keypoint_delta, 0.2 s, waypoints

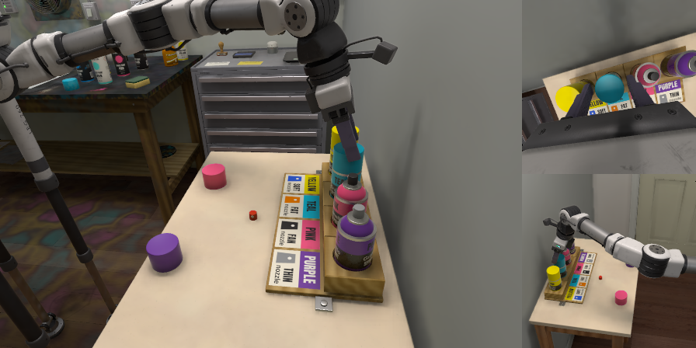R 143 250 492, 34 94 -7, -21 0 -98, 62. Camera 1248, -3 52 85, 100 6 0

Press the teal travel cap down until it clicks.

R498518501496500482504500518
